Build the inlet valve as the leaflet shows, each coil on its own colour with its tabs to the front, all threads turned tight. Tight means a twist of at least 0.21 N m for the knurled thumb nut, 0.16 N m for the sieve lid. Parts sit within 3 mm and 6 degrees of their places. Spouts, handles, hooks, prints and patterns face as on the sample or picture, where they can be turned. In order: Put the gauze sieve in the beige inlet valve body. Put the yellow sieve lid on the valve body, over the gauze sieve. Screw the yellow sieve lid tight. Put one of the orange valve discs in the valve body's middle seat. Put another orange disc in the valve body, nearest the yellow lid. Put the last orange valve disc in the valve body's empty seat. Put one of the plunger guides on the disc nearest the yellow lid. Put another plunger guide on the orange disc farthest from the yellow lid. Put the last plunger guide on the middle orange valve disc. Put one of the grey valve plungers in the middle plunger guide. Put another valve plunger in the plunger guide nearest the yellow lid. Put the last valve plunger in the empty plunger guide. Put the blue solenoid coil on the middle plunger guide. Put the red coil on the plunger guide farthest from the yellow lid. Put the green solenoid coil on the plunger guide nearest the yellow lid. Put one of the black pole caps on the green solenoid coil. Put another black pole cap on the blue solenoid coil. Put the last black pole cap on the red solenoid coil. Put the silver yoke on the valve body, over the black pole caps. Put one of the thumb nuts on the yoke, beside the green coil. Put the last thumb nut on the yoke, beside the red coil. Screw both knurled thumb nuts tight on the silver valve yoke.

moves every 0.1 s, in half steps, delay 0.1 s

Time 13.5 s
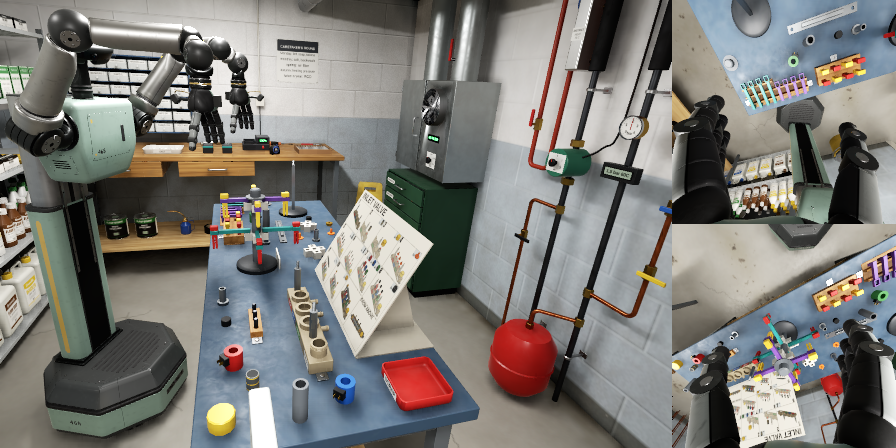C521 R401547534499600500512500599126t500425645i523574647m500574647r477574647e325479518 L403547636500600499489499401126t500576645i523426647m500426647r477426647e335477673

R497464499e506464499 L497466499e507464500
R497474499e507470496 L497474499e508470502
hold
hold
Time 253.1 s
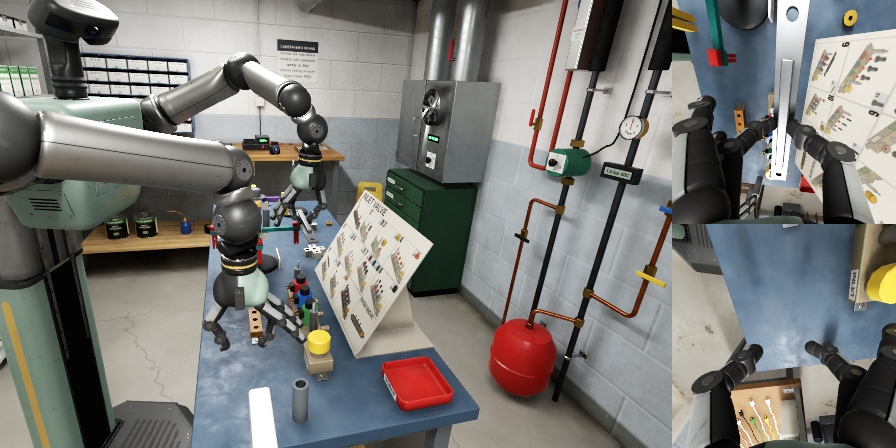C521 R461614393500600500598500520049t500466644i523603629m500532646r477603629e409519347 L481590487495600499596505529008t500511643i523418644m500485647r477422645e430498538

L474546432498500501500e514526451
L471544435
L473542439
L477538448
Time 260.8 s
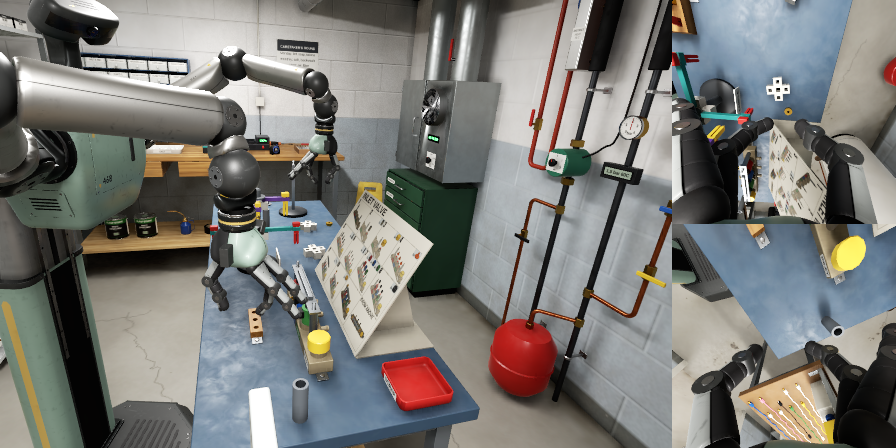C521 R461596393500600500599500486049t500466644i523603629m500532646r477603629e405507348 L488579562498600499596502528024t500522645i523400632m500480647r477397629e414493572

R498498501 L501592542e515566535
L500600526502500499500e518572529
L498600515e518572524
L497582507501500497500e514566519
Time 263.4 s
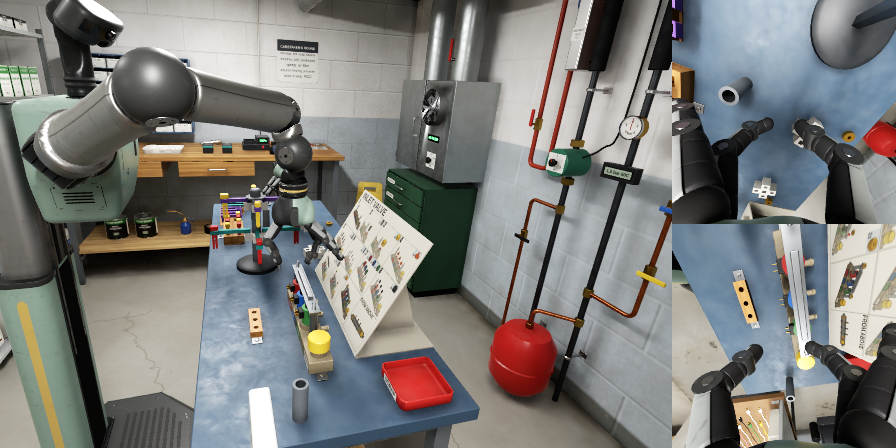C521 R479596452500600500598500522049t500466644i523603629m500532646r477603629e444507393 L441614630500600500580500561024t500522645i523400632m500480647r477397629e367517616

B499510555
B500508545
B500505532
B500503518
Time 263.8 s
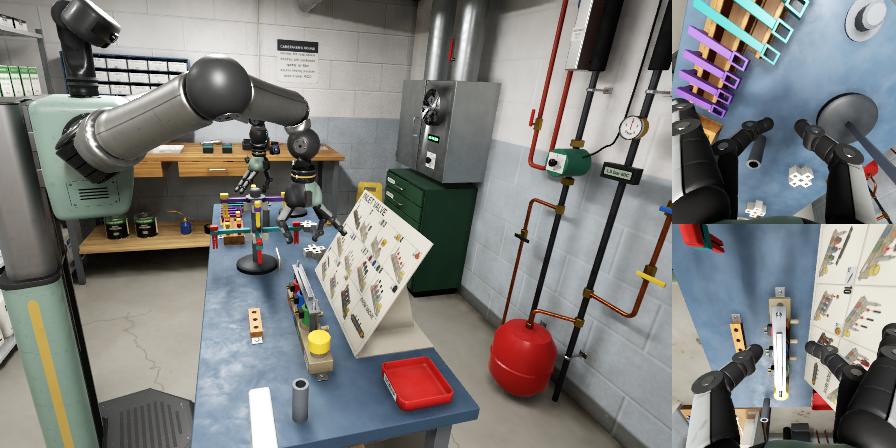C521 R480595476500600500593500536049t500466644i523603629m500532646r477603629e453507409 L416614647501600499570500571024t500522645i523400632m500480647r477397629e349517622

hold
L501496494
hold
hold
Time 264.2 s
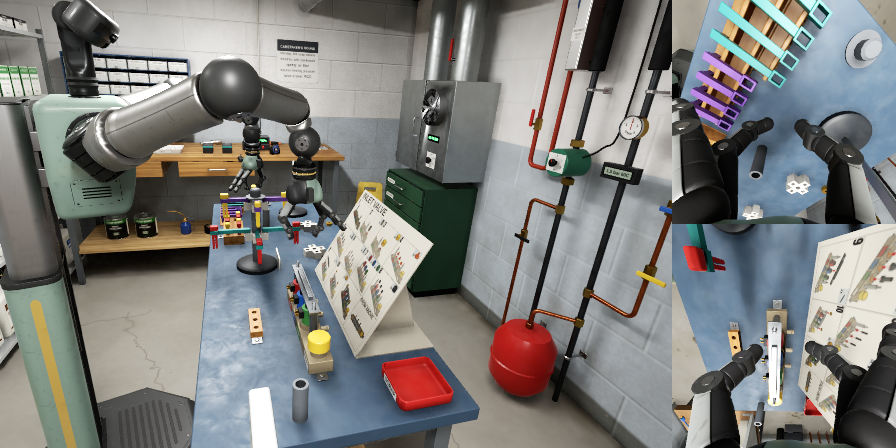C521 R480596481500600500592500539049t500466644i523603629m500532646r477603629e455507414 L411614650500600500568500574024t500522645i523400632m500480647r477397629e345517623

hold
R503486519
R512472542
R519460564497500499500
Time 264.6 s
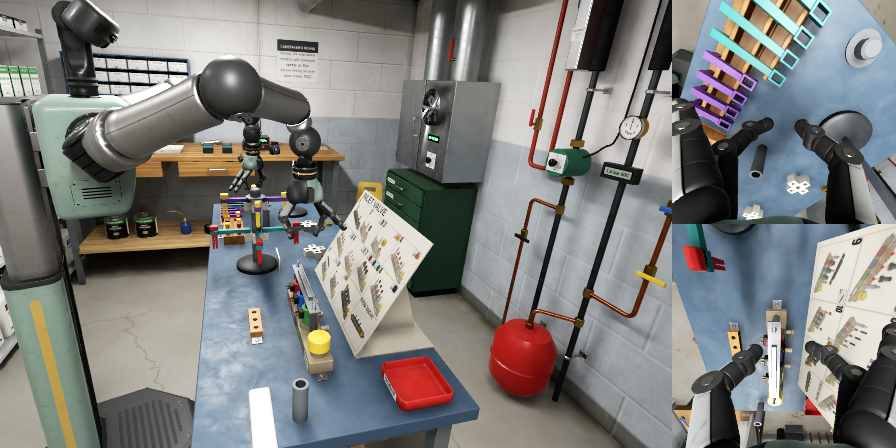C521 R481594484500600500592500539049t500466644i523603629m500532646r477603629e455505418 L411614650500600500568500574024t500522645i523400632m500480647r477397629e345517623

R521452579e499450595
R524448587e491446605
R525444586498500497500
R523446582496500498500
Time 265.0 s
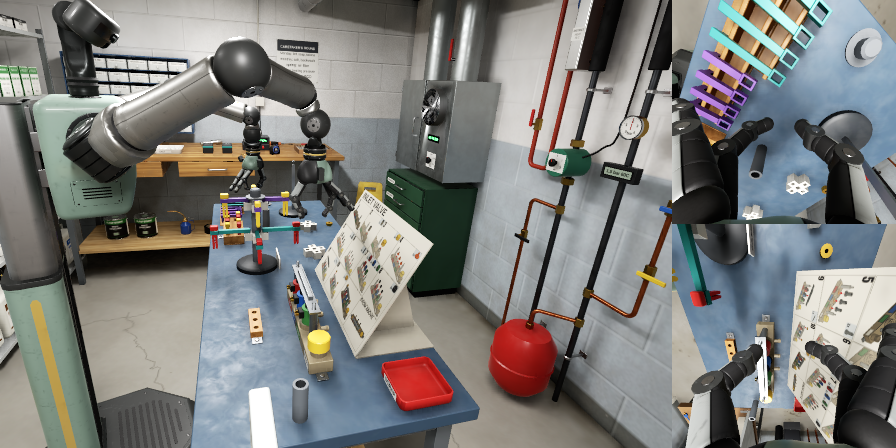C521 R486585499500600499592501539049t500466644i523603629m500532646r477603629e455496434 L411614650500600500568500574024t500522645i523400632m500480647r477397629e345517623

R523448582496500498500e474468620
R525446586496500498500e463470629
R527450587496498498500e461490633
R523488578496498498500
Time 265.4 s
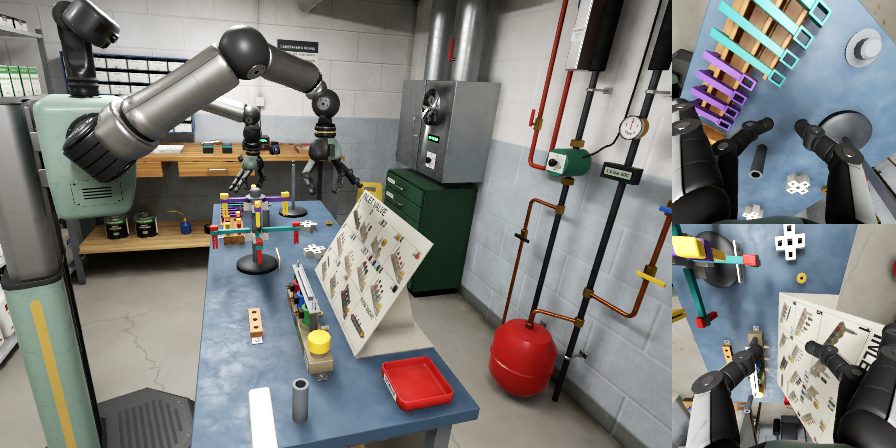C521 R492573518501600495592501539049t500466644i523603629m500532646r477603629e449490459 L411614650500600500568500574024t500522645i523400632m500480647r477397629e345517623

R521528567495500496500
R517568546495500496500
R512592526498500497500
R506602510498500497500
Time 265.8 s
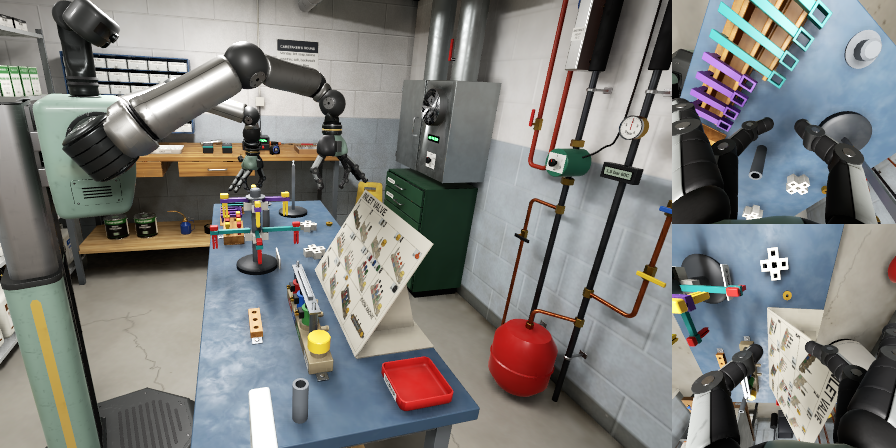C521 R496578534503600491592501539049t500466644i523603629m500532646r477603629e445497481 L411614650500600500568500574024t500522645i523400632m500480647r477397629e345517623

R501604506498500497500
R500604504498500497500
R500604504498500497500
R499602503
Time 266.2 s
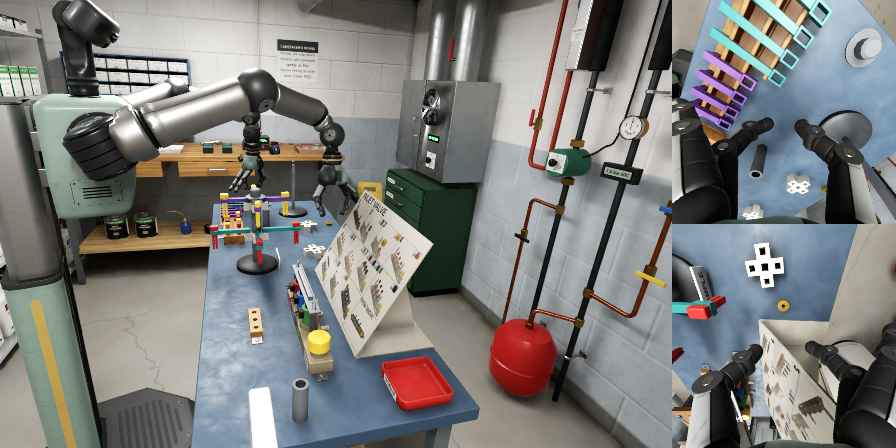C521 R498604536505599489592500539049t500466644i523603629m500532646r477603629e451514485 L411614650500600500568500574024t500522645i523400632m500480647r477397629e345517623

R499600498499500498500
R500584496e506572520
R500564496e502564518
R498534497500500500500
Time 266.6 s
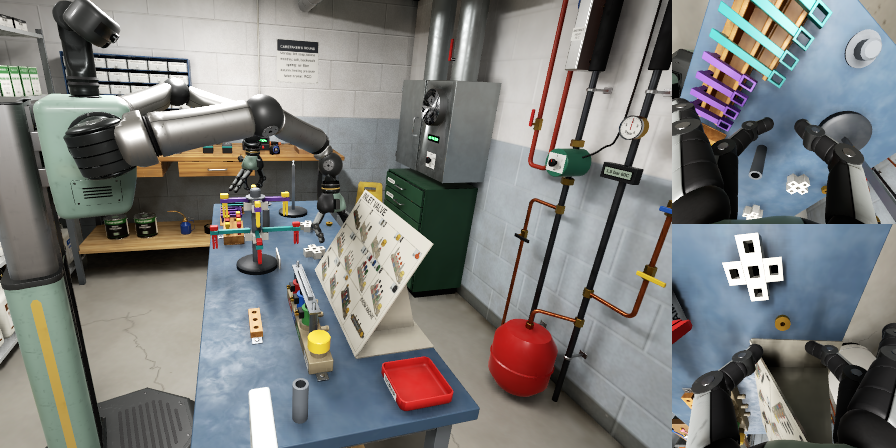C521 R498625537505599487592500539049t500466644i523603629m500532646r477603629e453527488 L411614650500600500568500574024t500522645i523400632m500480647r477397629e345517623

hold
hold
hold
R500498496
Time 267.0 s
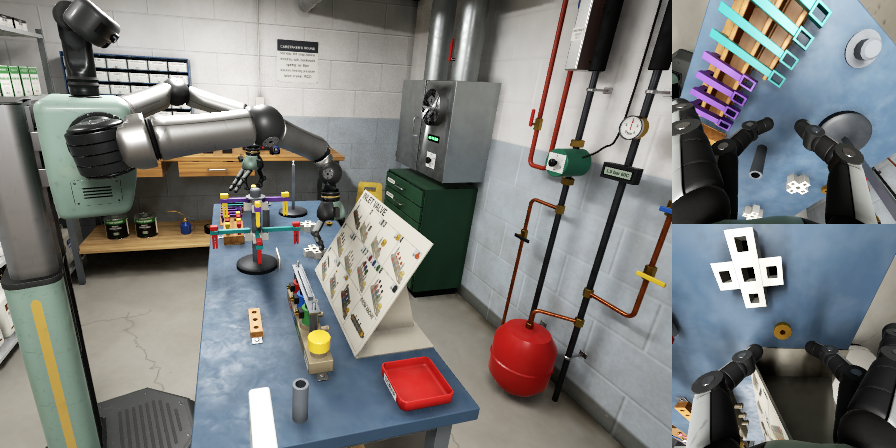C521 R498627537505599487592500539049t500466644i523603629m500532646r477603629e453529488 L411614650500600500568500574024t500522645i523400632m500480647r477397629e345517623

hold
R499504494t500503500m500497500
R498514489t500506500m500494500
R500530488t500510500m500490500
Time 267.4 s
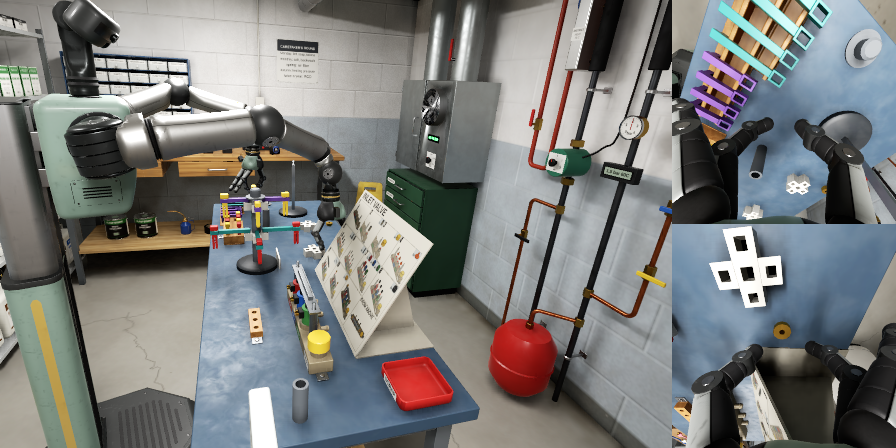C521 R498628537505599487592500539048t500466644i523603629m500532646r477603629e453529488 L411614650500600500568500574024t500522645i523400632m500480647r477397629e345517623

R499546491t500511500m500489500e504544507
R497550492t500503500i500499501m500495499r500499501e499548510
R499540494t500514496i500496504m500479493r500496503
R498524497t500501500i500501500m500499500r500501500
